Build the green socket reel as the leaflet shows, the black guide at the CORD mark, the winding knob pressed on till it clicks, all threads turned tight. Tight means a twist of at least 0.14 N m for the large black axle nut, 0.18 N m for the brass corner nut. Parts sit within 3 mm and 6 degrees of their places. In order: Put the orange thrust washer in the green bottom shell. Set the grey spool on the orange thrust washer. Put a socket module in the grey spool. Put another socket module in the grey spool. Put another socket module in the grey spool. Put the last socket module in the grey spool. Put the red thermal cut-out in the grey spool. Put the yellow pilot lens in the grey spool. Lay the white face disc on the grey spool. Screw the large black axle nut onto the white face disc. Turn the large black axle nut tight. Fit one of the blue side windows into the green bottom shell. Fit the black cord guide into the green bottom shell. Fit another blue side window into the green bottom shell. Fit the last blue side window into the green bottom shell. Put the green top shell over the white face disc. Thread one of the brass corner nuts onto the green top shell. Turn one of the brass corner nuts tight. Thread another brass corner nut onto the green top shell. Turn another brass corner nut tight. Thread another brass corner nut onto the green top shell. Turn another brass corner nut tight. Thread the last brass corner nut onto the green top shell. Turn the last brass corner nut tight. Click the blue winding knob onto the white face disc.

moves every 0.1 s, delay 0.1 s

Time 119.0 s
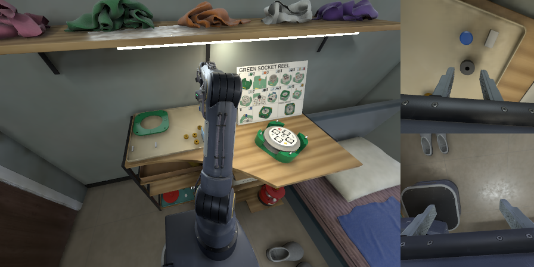C547 R605619161500600500520500402110e531537152 L509622409500600500590500545043e515547332 E578547

L501499499
hold
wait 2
L499508500
L498517500
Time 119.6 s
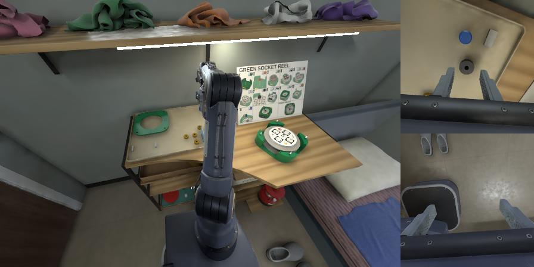C547 R605619161500600500520500402110e531537152 L509622409500600500590500545043e515548333 E578547

L499520499
L499516499
L500509499
L499503499
